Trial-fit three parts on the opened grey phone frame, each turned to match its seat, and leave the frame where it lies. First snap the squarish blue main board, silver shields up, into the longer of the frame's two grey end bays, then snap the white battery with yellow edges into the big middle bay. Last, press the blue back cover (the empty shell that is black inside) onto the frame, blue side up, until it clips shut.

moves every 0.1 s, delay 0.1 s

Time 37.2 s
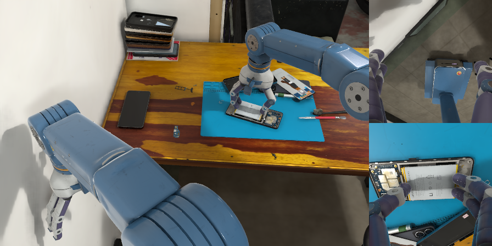C545 R548685448498600502409498541060t500463646i512539647m488539647e592610376 L449661348500600500577500564126t500575645i512426647m488426647e503583284

R506503492
R505502492
hold
R505500491
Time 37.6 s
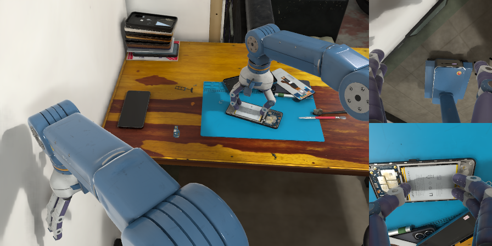C545 R548686448498600502409498541060t500463646i512539647m488539647e592611376 L449661348500600500577500564126t500575645i512426647m488426647e503583284

hold
hold
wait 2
R505501492
R505504492
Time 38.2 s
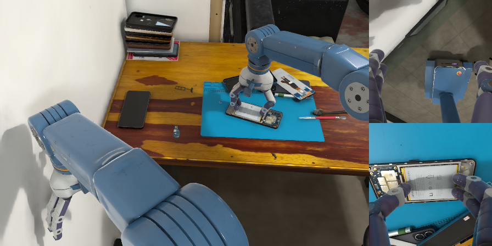C545 R548686448498600502409498541060t500463646i512540647m488540647e592611376 L449661348500600500577500564126t500575645i512426647m488426647e503583284

R505506493
R505508493
R505509493
R505510493
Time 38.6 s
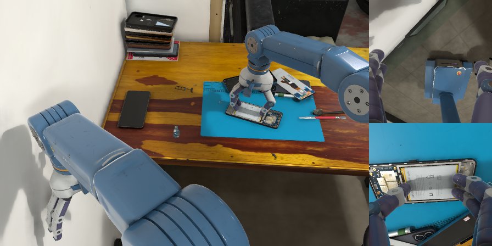C545 R548687448498600502409498541060t500463645i512540647m488540647e592612376 L450661347500600500577500564126t500575645i512426647m488426647e503583284

R505510493
R505511493
hold
hold
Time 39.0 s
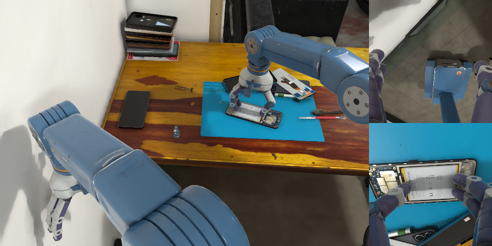C545 R548687448499600502409498541060t500463645i512540647m488540647e592613376 L450661347500600500577500564126t500575645i512426647m488426647e503583284

R505510493t500523495i500481497m500481497
R505508492t500513498i500489499m500489499
R505506492t500501500i500497500m500498500
R505503493t500496500i500501500m500501500
R505499493t500495500
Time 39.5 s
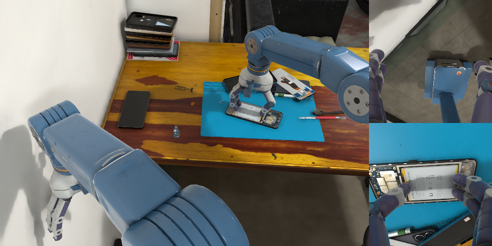C545 R548687448499600502409498541060t500463645i512540647m488540647e592612376 L449661348500600500577500564126t500575645i512426647m488426647e503583284

R505495492
R506489491t500495501
R507485490t500498501
R507486490t500501500
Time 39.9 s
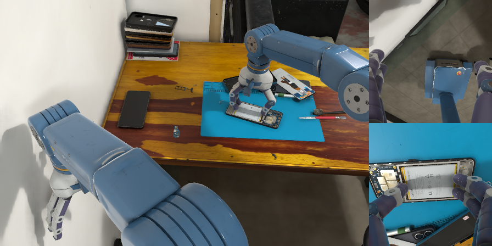C545 R548685448498600502409498541066t500457646i512540647m488540647e593609375 L449661348500600500577500564126t500575645i512426647m488426647e503583284

R506492489
hold
R505501491499500500500
hold
